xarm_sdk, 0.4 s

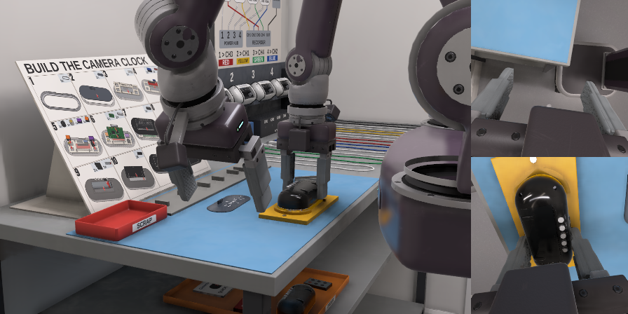R 325 -289 814, 1 0 -100, 99 -11 1, 55. L 336 77 900, -5 -50 -87, -99 11 -1, 94. Base. Camera 71 734 1089, 35 -92 -20, -93 -35 0
right.set_servo_cartesian([325.4, -289.3, 814.4, 179.7, -0.2, 83.5])
right.set_gripper_position(496)
left.set_servo_cartesian([336.0, 77.3, 899.7, -179.6, -29.9, -96.4])
left.set_gripper_position(849)
base.move(0.0, 0.0, 0.0)

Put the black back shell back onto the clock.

right.set_servo_cartesian([325.2, -289.2, 817.6, 179.8, -0.1, 83.5])
right.set_gripper_position(426)
left.set_servo_cartesian([336.4, 76.9, 899.9, -179.5, -29.9, -96.5])
